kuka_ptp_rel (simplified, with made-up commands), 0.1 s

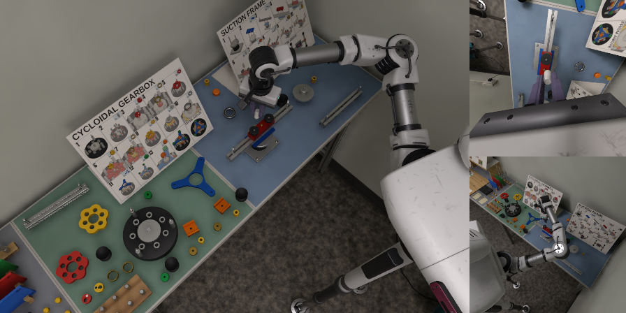R joints 25 109 -82 104 -71 92 127, 655 239 235, 1 0 -100, 72 69 1, 15. Torso joints 680. Base. Camera 79 569 1227, 41 -19 -89, -39 -92 1

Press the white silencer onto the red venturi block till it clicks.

PTP_REL {A1 0.77, A2 -0.97, A3 -0.71, A4 0.87, A5 -1.05, A6 -0.52, A7 0.05}
GRIP(0.0)
